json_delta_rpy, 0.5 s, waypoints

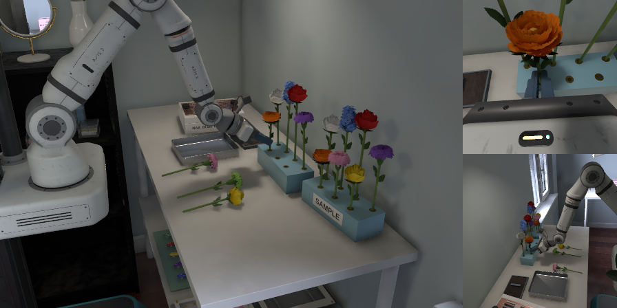R 666 58 97, 84 4 -54, 4 -100 -1, 4. Camera 207 -1132 660, 25 87 -43, 96 -28 -1

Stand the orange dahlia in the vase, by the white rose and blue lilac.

{"arm": {"position": {"x": 0.5, "y": 0.1, "z": -19.6}, "grip": 0.00}}
